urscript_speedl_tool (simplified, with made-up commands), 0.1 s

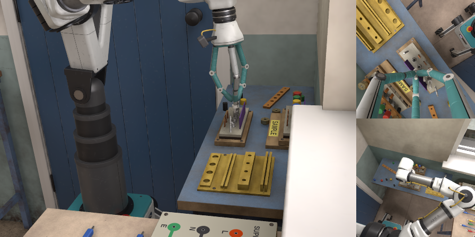R 119 464 1156, 9 99 -8, -14 9 99, 3, tips 0 -6 199, 7 4 201, -8 5 201. Base. Camera 569, -3 41 91, 100 7 0

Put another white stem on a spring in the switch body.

speedl(in_tool([0.003, -0.001, 0.014, 0.00, 0.00, 0.00]), a=5)
rq_move(255)
set_thumb([0.000, 0.000, 0.000])
set_index([0.000, 0.000, 0.000])
set_middle([0.000, 0.000, 0.000])
set_base([0.000, 0.000, 0.00])
